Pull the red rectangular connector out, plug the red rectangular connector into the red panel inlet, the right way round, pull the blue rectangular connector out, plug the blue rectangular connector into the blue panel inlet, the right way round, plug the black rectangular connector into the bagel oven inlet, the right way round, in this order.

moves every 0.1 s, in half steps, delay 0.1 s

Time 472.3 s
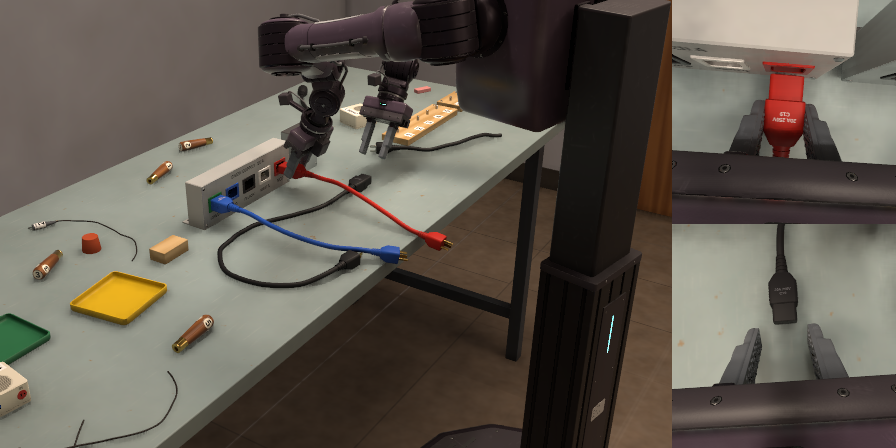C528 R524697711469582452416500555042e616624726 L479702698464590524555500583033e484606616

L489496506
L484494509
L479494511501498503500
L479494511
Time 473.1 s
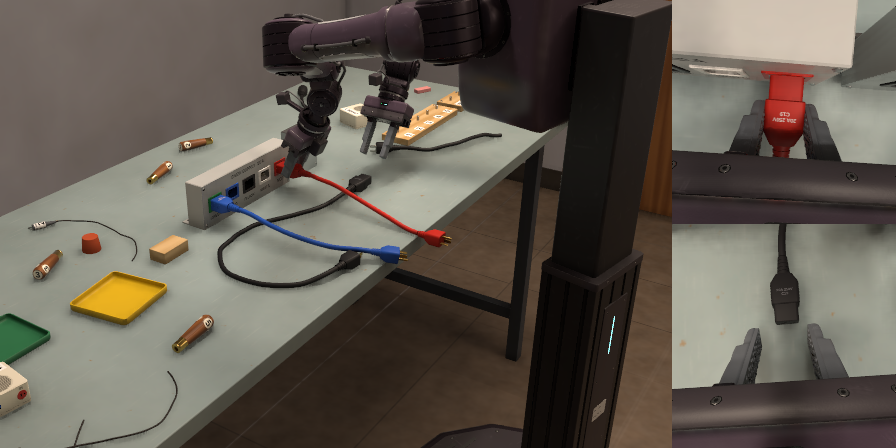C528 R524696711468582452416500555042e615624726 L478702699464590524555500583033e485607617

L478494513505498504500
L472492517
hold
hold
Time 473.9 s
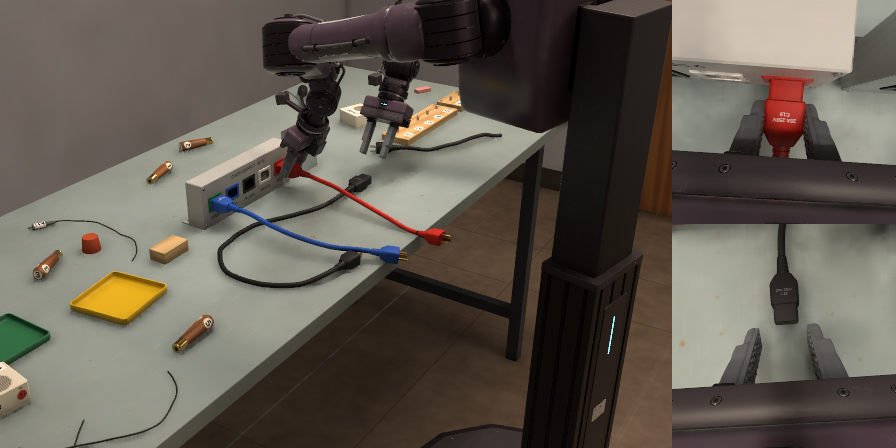C528 R524696711468582452416500555042e615624726 L477702699463590524556500583033e485607617

hold
L474494516504496501500
L471494519502496501500
L463494524503496503500
L456492530507496505500
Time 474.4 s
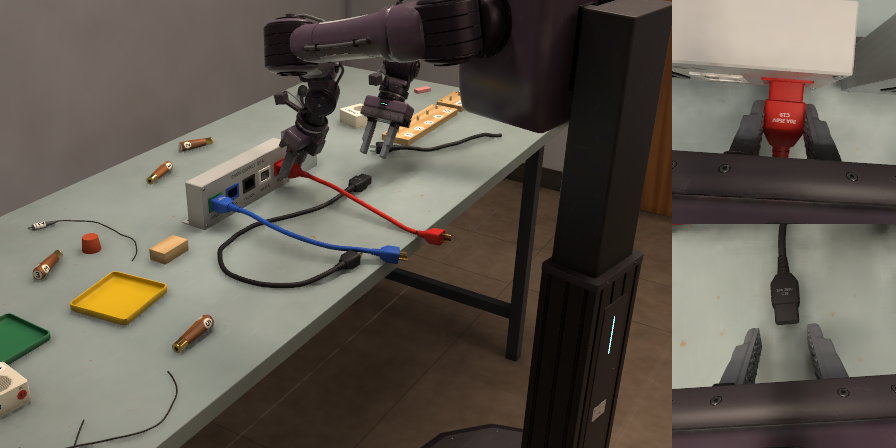C528 R524696711468582452416500555042e615624726 L476702699464590523556501583033e485607618

L451490532508496507500
L465490525
L469490520
hold
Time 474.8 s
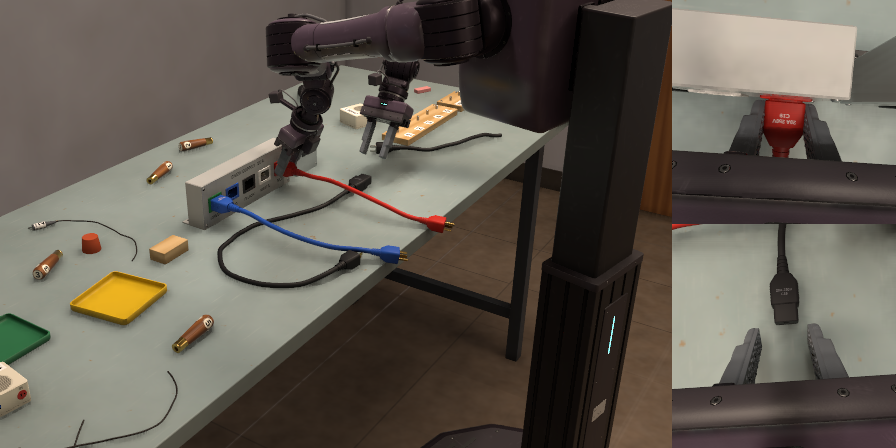C528 R524696711468582452416500555042e615624726 L474702701464590523555501584033e486607619

L477492515506500507500
L486494508505500504500
L497496501504500501500e495492496
L509498495503500499500
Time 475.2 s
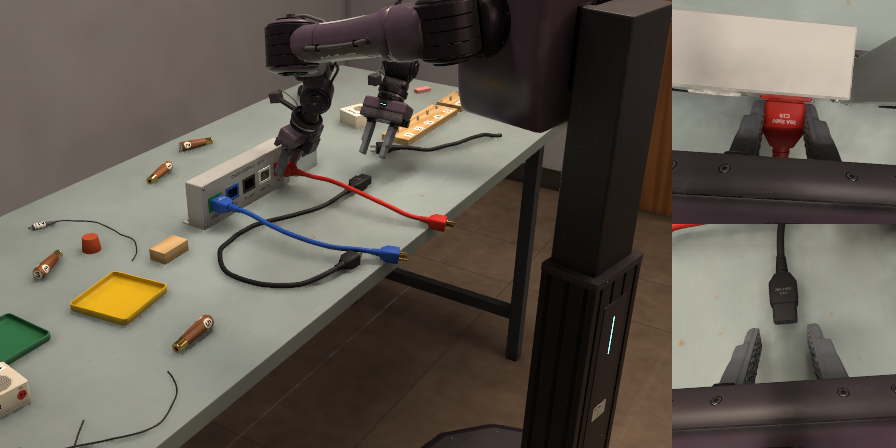C528 R524697712469582452416500555042e615624726 L474702701464590523555501584033e486607619

L509498493
hold
hold
L509498495500500500513
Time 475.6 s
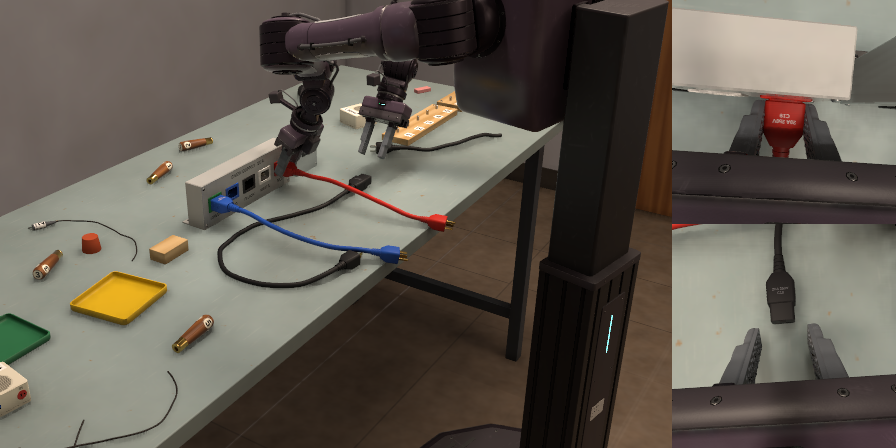C528 R523697712469582452416500555042e616624726 L474702701463590523554500584033e485606618

hold
hold
L509498493
hold
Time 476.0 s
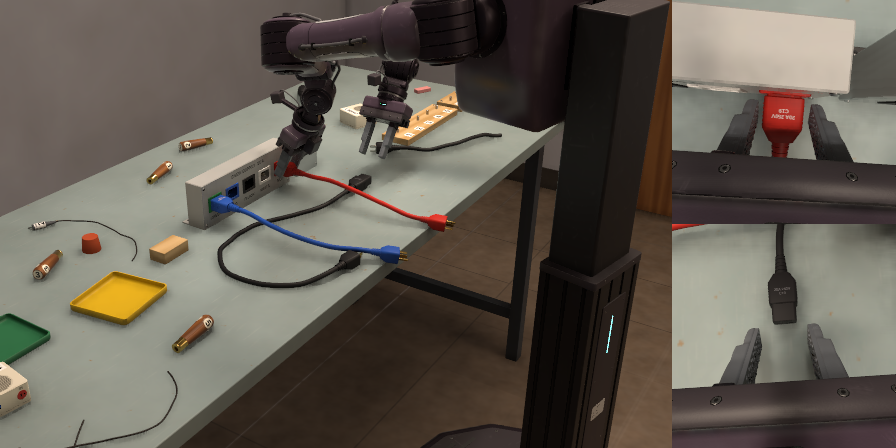C528 R524697711469582452416500555042e616624726 L475702701463590523554500584046e485606618

hold
L503486497
L509460493
L507442481
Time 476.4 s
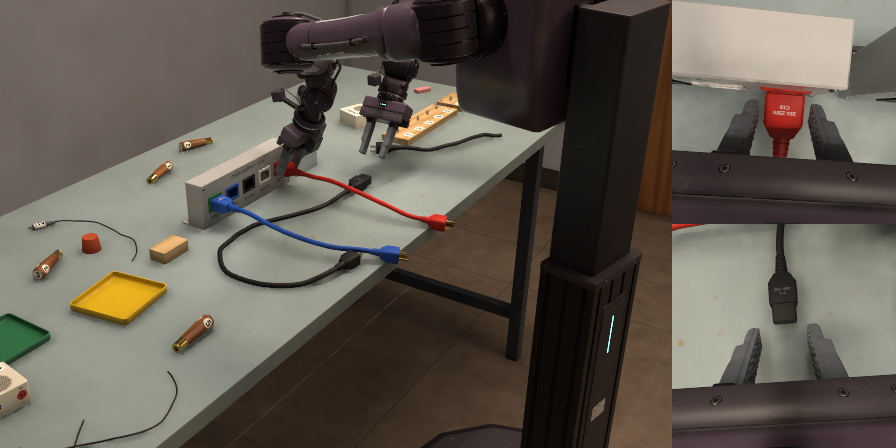C528 R524697711469582452416500555042e616624726 L475700700464590523554500584046e485606618

L498442467
L482454452e474470457
L463472434
L450488420
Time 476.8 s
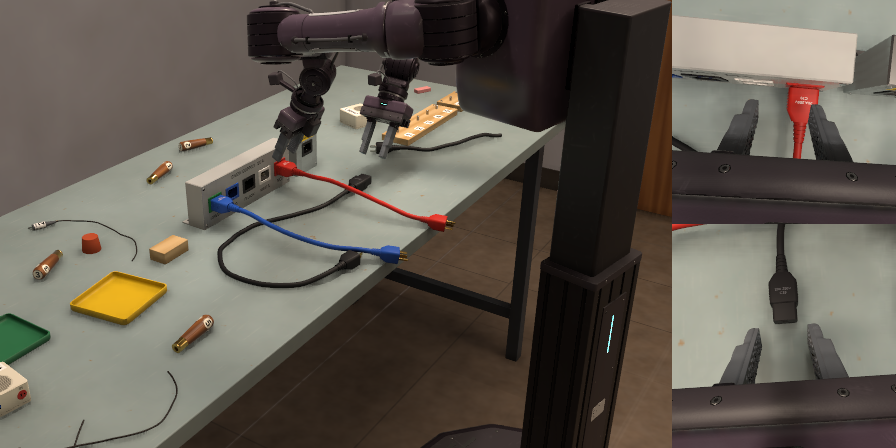C528 R524697712469582452416500555042e616624726 L473688692463590524554500584046e480600610

L446496414
L444496414e480486415
L442496413e486484415
L444494414e491488413
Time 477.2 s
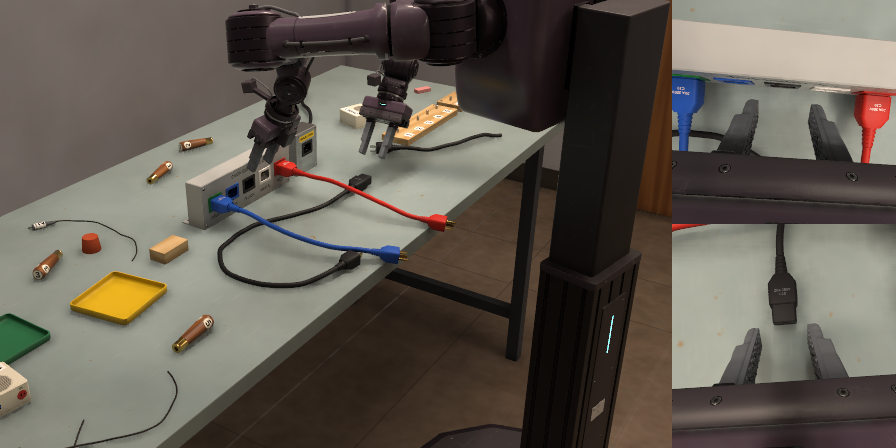C528 R523697711469582452416500555042e616624726 L461687674463590523554500584046e474597591

L444496414e499492416
L449496422502500501500e506494425
L460496437e506494440
L475498460e504496467
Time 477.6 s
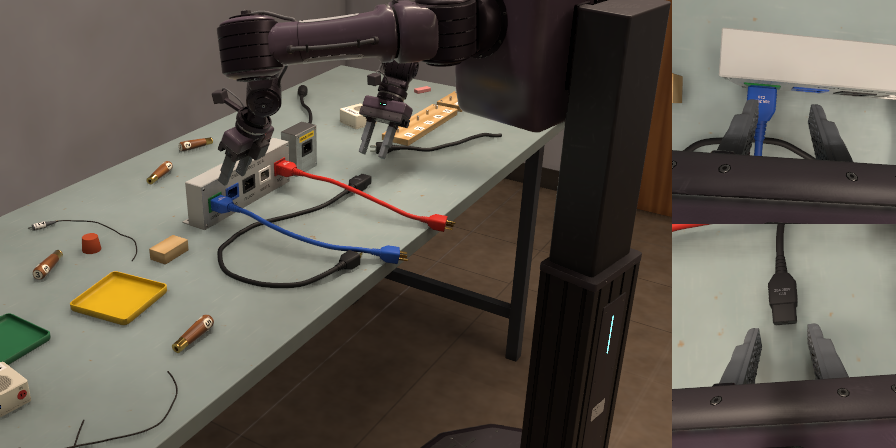C528 R523696711469582452416500555042e616624726 L449687656463590524554500584046e474594571

L489498483
hold
hold
hold
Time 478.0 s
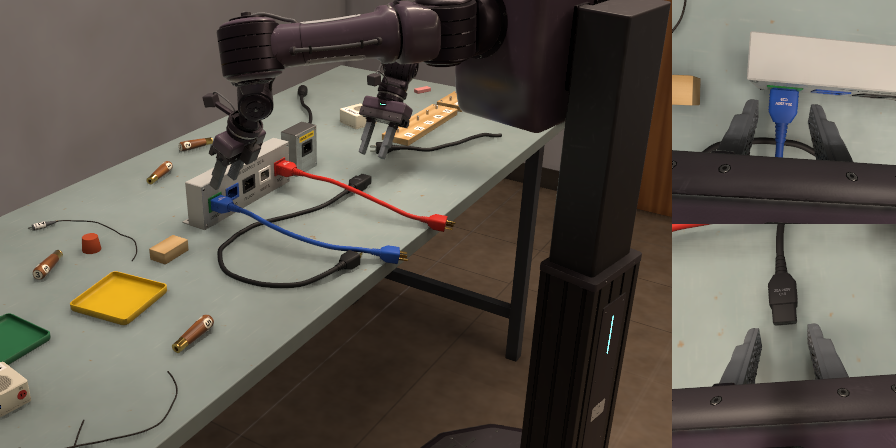C528 R523697711469582452416500555042e616624726 L446687652463590524555499584046e474594566

hold
hold
hold
hold
L502524501
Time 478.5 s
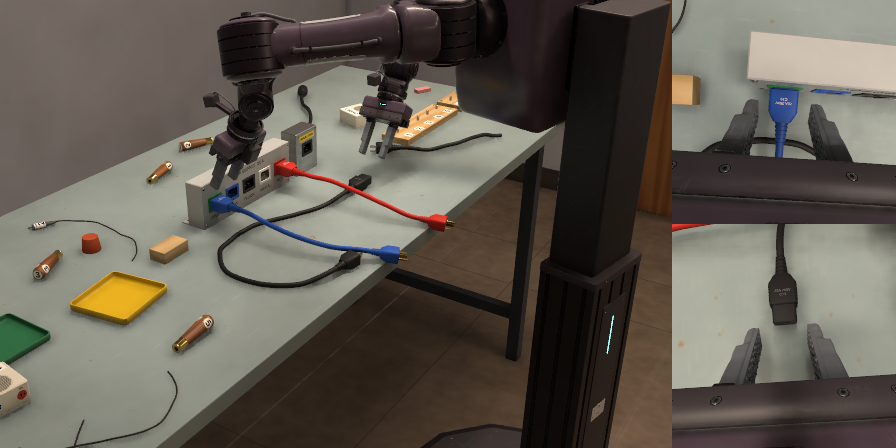C528 R523697711469582452416500555042e616624726 L446687652463590524554500584046e474594566

L499550502
L496556505500502500500
L491548507
R503498499 L491536507
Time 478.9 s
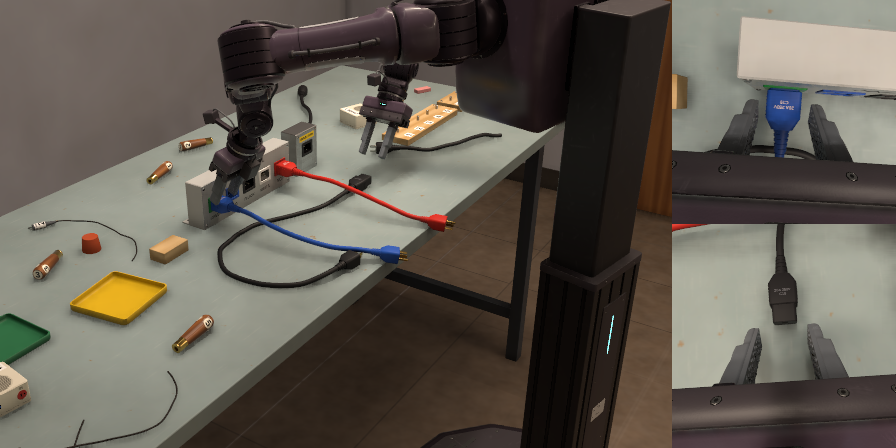C528 R523697711469582452416500555042e616624726 L445697653464590524555500583046e474597569

L494524504
L499512502
hold
hold
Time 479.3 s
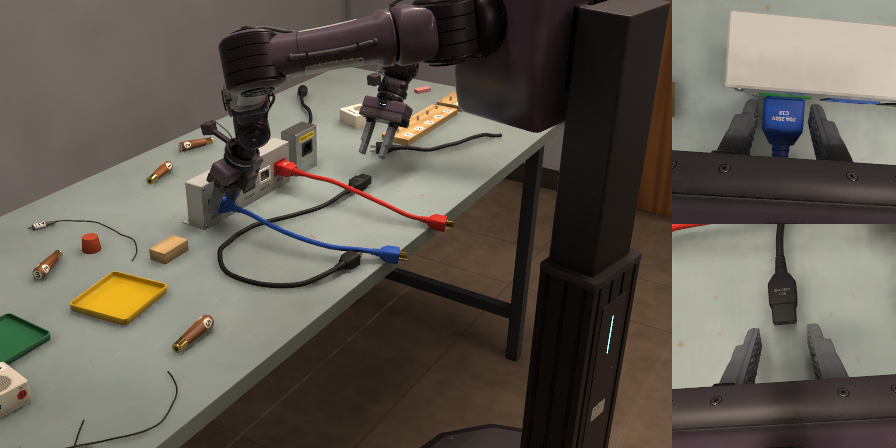C528 R523697711469582452416500555042e616624726 L444702654464590524555500583046e474600572

L501498498499500502460
L500498500499500502460
L502498501500500500460
hold
L503498499500500500466
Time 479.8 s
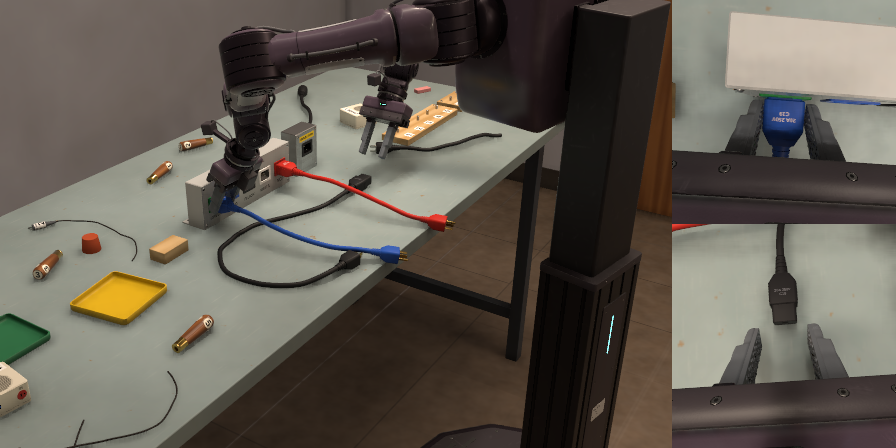C528 R524697711469582452416500555042e616624726 L443702654463590524555500583033e474600572

hold
L504498500
L510498495
L516496491
L522496487
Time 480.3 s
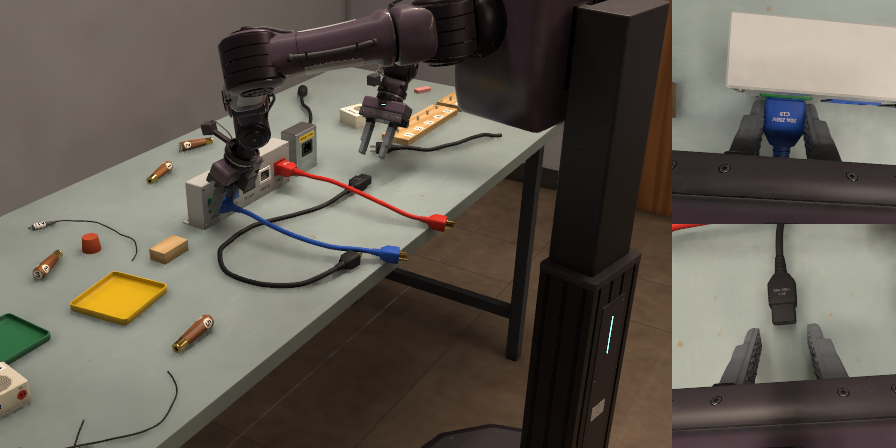C528 R523697711469582452416500555042e616624726 L443702654463590524555500584033e474600572

L528496483e500494496
L533496481
L537496478
L537496478
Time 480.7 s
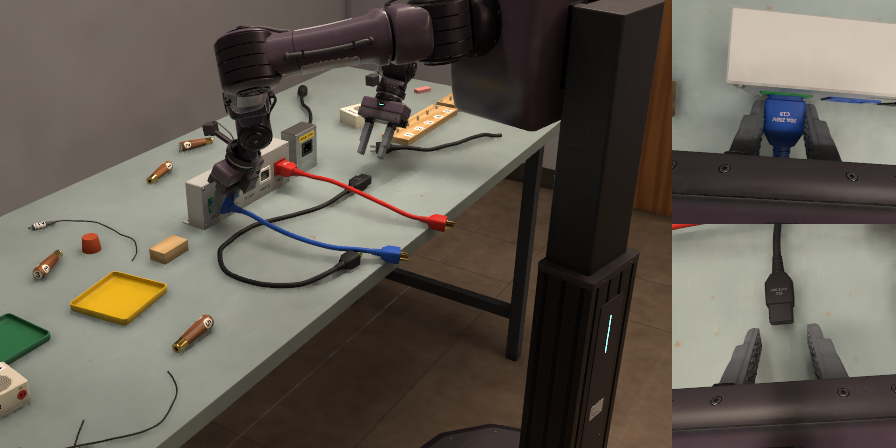C528 R523697712469582452416501555042e616624726 L444702654462589525555500584033e474599570

L532496485
L516496504
L512502524
L521502540
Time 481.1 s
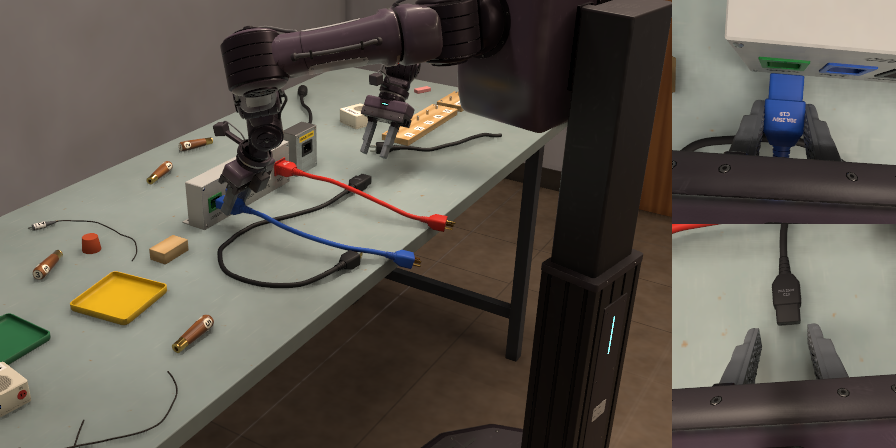C528 R524696711468582452416500555042e616624726 L450702652463590524555500584033e475599569

L530498548
L531496542
L525496529e499504536
L514496514e499498525
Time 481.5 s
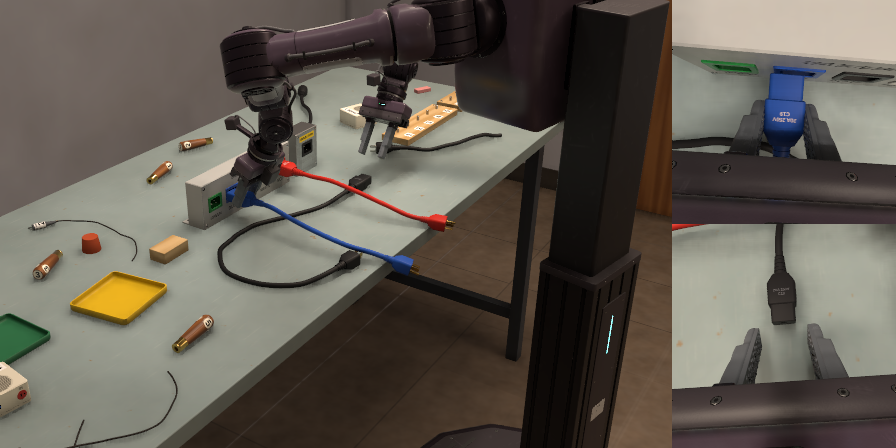C528 R523697712469582452416500555042e616624726 L455702662463590524555500583033e474602578

hold
L500498500
hold
hold
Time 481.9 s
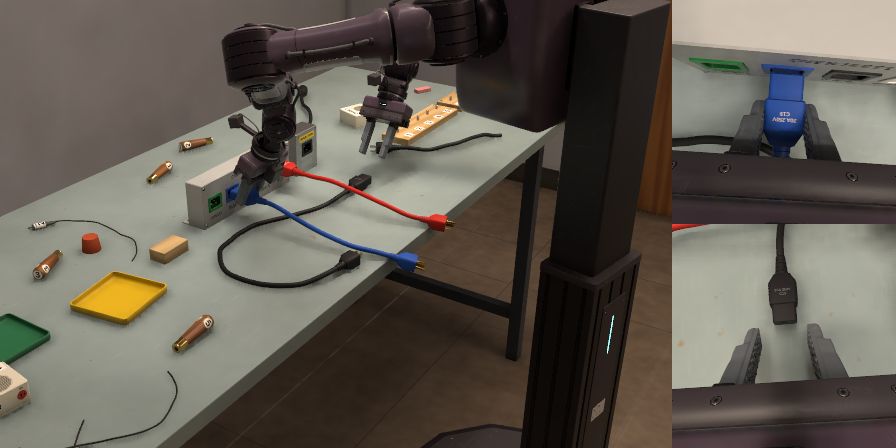C528 R523697711469582452416500555042e616624726 L456702663463590524555500583033e474601580

hold
hold
L497498501
L491498505501500498500
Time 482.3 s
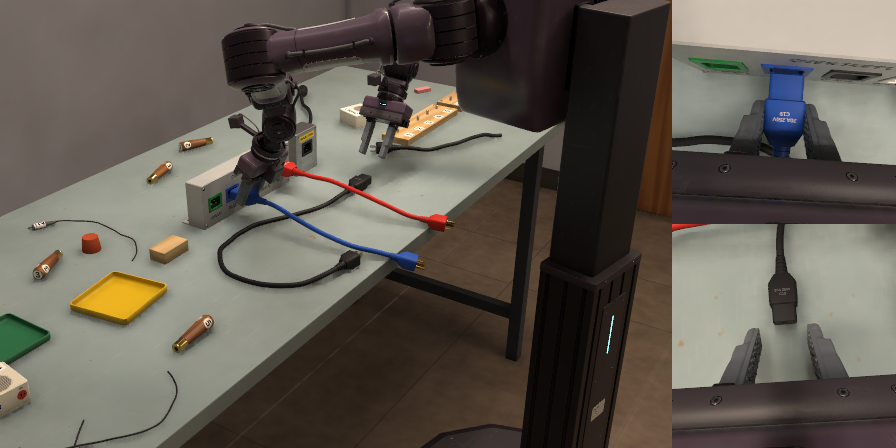C528 R524697711469582452416500555042e616624726 L456702663463590524555500583033e474601580

L488496508
L486496509502500501500
L489496506
L494494504
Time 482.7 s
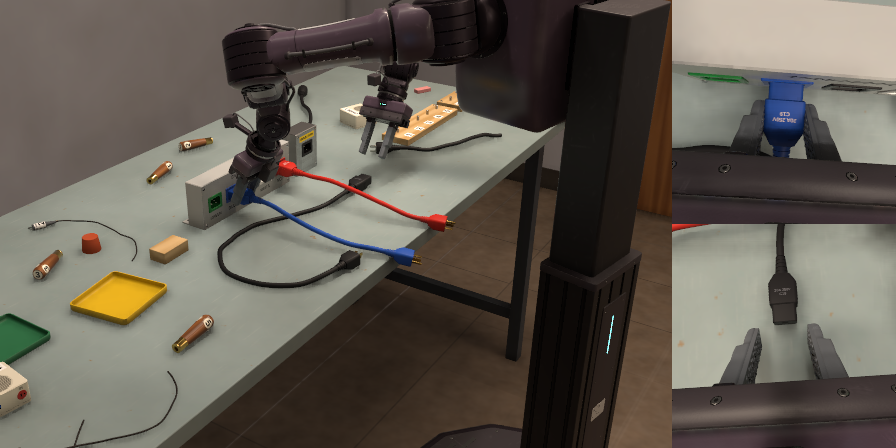C528 R524697711469582452416500555042e616624726 L453702664464590524555500583033e474602581

hold
L495494502501498503500
hold
hold
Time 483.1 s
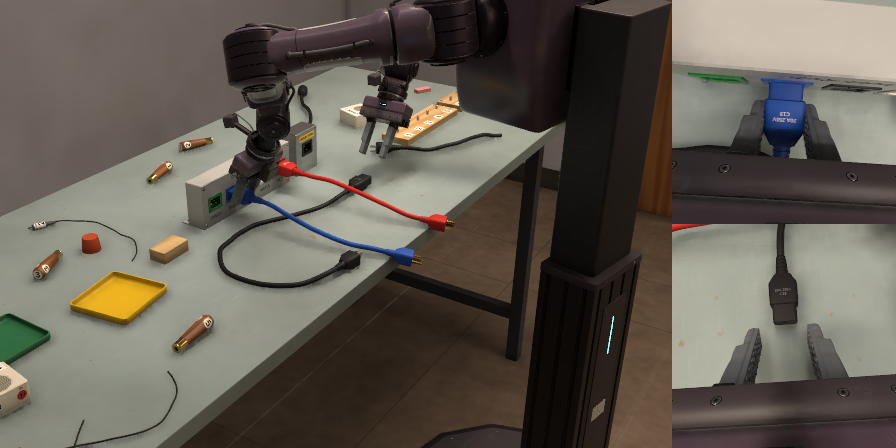C528 R524697711469582452416500555042e616624726 L453702664464590524555500583033e474602581

L488496508
L480496514
L471494519502500505500
L470492521504500506500
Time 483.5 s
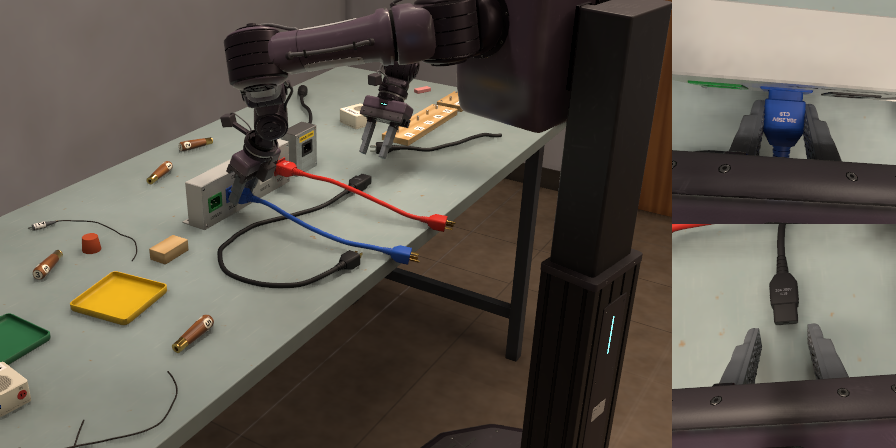C528 R524696711469582452416500555042e615624726 L452702665464590524555500583033e474602582

L466492521506498507500
L463492524
hold
hold
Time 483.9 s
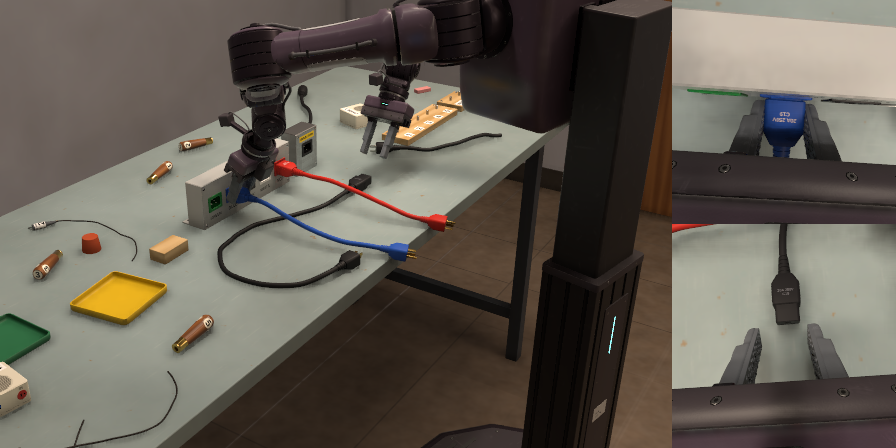C528 R524696711468582452416500555042e615624726 L451702666464590524556500583033e474602584

L478492513505498504500
L488494508504498501500
L500496500502498501500
L509498495501500498500e499494497
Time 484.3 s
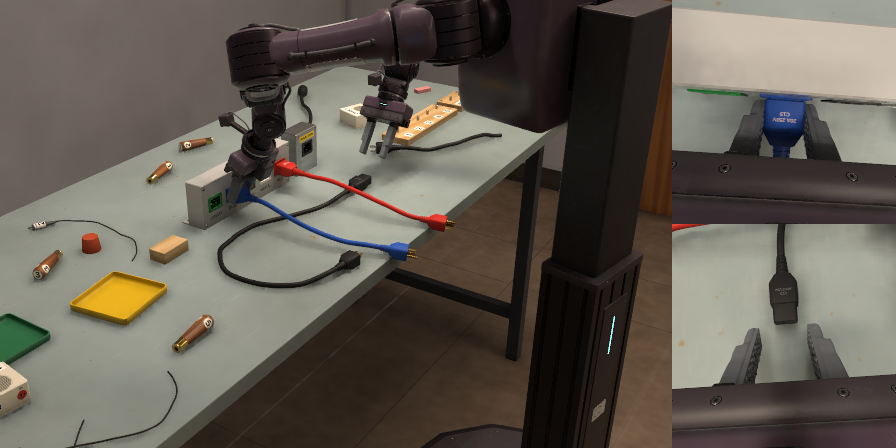C528 R524697711469582452416500555042e615624726 L451702666464590524555500583033e474603584

L511498494
hold
hold
L505494498500500500500 B500500500
